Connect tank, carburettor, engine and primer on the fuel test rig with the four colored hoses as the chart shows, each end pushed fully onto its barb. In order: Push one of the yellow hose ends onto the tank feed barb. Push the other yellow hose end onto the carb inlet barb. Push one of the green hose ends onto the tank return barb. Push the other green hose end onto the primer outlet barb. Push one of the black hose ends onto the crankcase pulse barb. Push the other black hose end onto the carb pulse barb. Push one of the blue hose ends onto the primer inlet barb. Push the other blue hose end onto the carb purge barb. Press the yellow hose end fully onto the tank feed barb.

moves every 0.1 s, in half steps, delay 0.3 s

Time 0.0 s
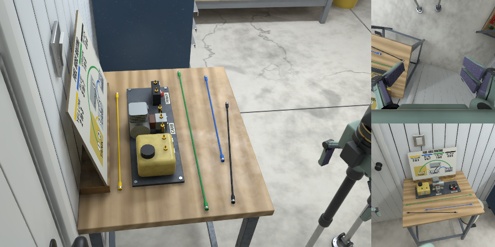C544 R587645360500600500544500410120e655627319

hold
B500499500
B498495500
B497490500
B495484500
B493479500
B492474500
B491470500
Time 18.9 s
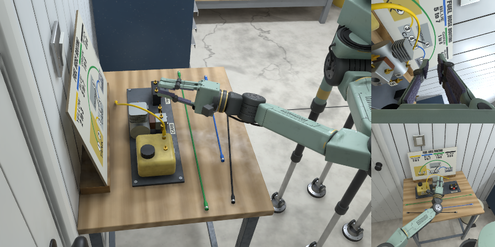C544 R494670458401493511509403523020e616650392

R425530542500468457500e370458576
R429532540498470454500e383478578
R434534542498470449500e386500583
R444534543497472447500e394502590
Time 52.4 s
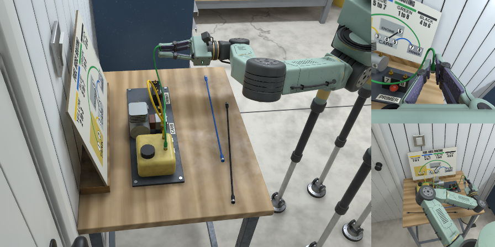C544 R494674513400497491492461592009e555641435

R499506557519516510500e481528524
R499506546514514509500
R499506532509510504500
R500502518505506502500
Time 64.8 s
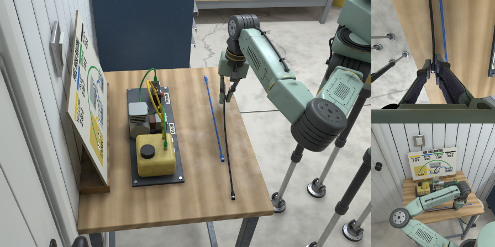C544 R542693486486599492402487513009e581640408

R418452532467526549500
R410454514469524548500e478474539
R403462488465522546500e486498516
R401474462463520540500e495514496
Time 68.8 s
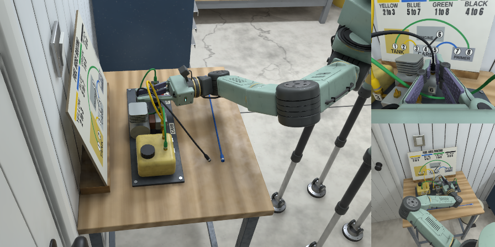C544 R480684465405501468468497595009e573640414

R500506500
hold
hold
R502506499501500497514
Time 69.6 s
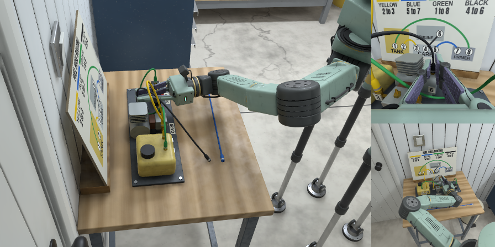C544 R480685465405503468468497595012e574640414

hold
R505498502
R519496506500502500500
R540490511499508503506
R559482514500518504500e547494466
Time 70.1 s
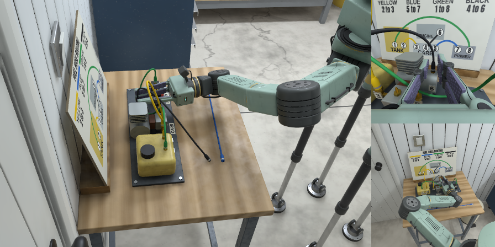C544 R480685465405503468468497595020e574640414

R564474509501530506500e582494445
R554468499499540507500e618500428
R542466489498546508500e639496433
R531470481497548506500e645486448
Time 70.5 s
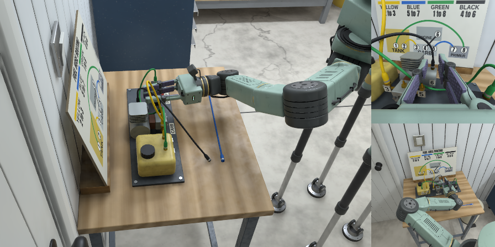C544 R490683467403502477477496597026e584638407

R529478473494548501500e652492458
R532484463491546496500e659520463
R543496448488540486500e659522479
R555510437486532474500e647506499
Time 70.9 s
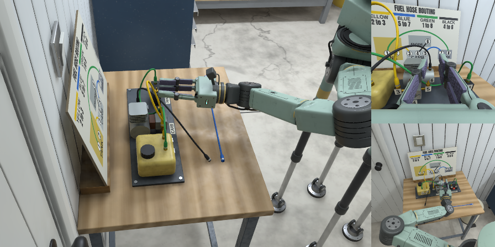C544 R498676465400497509509498600026e613636396

R564524428485522463500e632486514
R570532422487512455500
R571538421487506450500
R567540421488506448500e561454533
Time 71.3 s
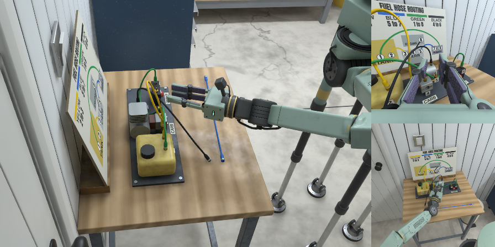C544 R508676454407513534535502594026e644637394

R562540420488508448500e535468524
R557540420486512448500e515488510
R546536428486514453500e495504496
R532534440490512460500e479516486
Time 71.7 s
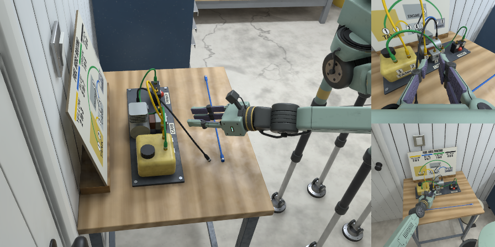C544 R523684438420548536540497592026e658628401

R517530459493510470500e475510486
R505526479495506482500e470504491
R498518492498504492500e478496496
Re491492500
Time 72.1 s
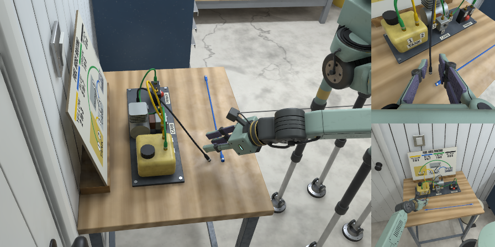C544 R532692424442572538546491588026e655631399

R499502498499500498500
hold
hold
hold
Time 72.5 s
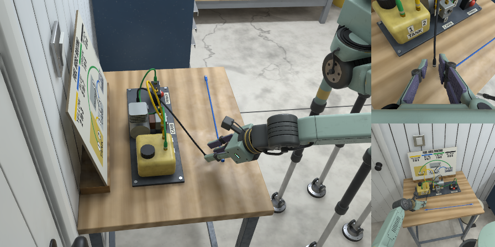C544 R532695422447576538548490587026e653630399

R495508507501500502500
R491518514502502504500
R489526517502502504500
R485526515500502504500
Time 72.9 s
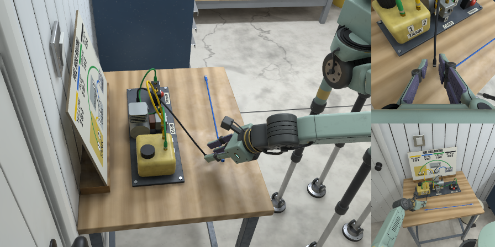C544 R531695423447576538548490587026e652630399

R488520511
R492512506501500502500
R497506504
hold
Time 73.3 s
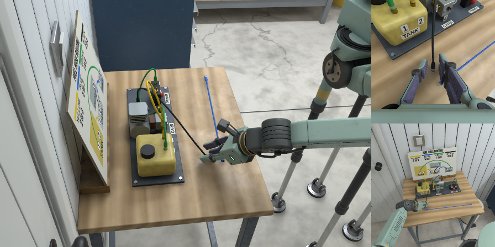C544 R528700426445574539550490586026e649633397

hold
R500500500500500500474
hold
hold
hold
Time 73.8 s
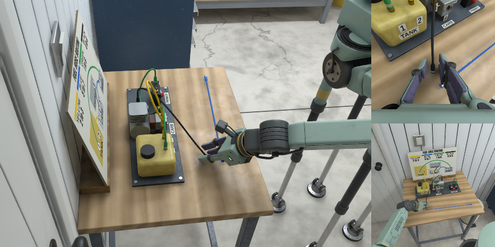C544 R528701426445574540549490586026e649633397

hold
hold
hold
hold
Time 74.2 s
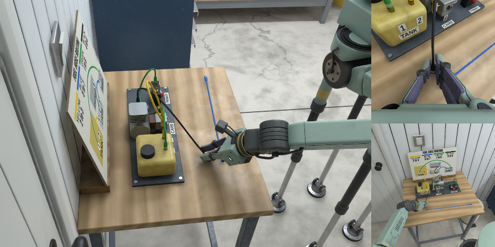C544 R528701426445574540549490586010e649633397

R500484500501498502500
R501468502505494504500
R491458516515486515500
R477454533524476528500
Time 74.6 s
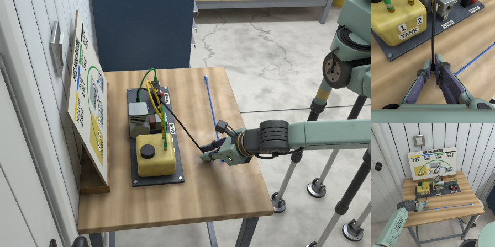C544 R528701426445573540549490586009e650633397

R460460544529468537500
R448468552529466541500
R437474561522472545500
R432474563514480547500
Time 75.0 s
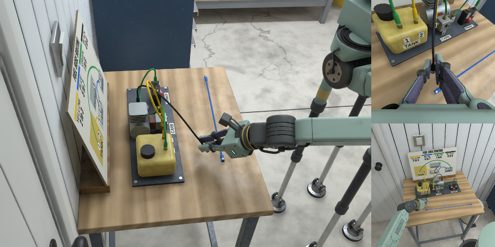C544 R525692431430560539539486591009e655635398

R441472563504482546500e403464497
R454472558494478544500e399476497
R465476546487472534500e400492499
R468482533487470523500e408510497
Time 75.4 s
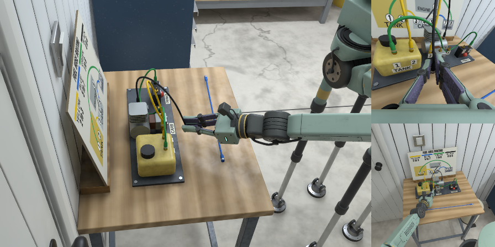C544 R511686444409528531527483595009e641630397

R464492521489476513500e422526494
R460498514492484506500e438534494
R466500509e458524497
R478500505e476510501
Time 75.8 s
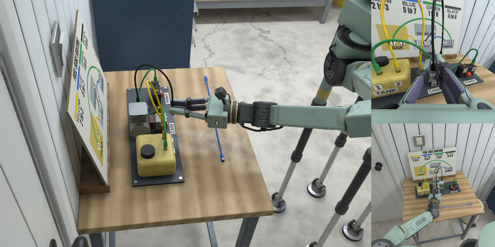C544 R503681452401509511511495599009e622631396

R491500500e493504499
hold
R500500500
hold
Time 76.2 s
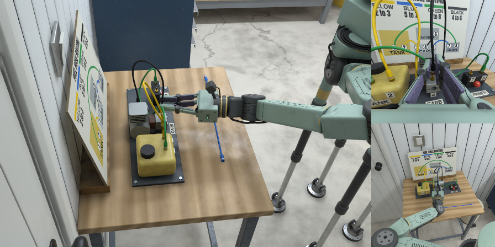C544 R497681454400507506506498600009e616634395

hold
R499504498
R499510498
R500512500
R500510500
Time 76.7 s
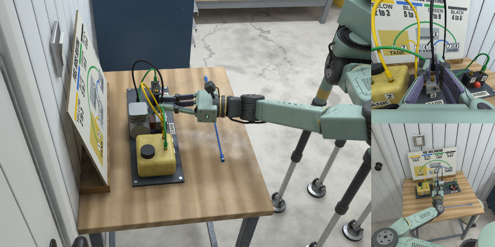C544 R497681454400507506506498600009e616635395

R500510500
R500512500
R500512500
R499514498
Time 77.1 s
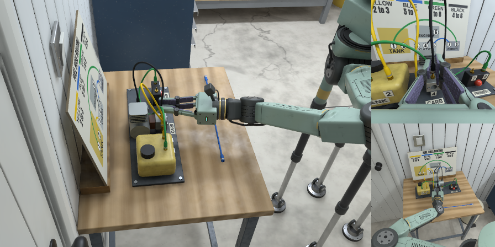C544 R497684454400507506506498600009e616637395

R499518498
R499522498
R499524498
R499524498
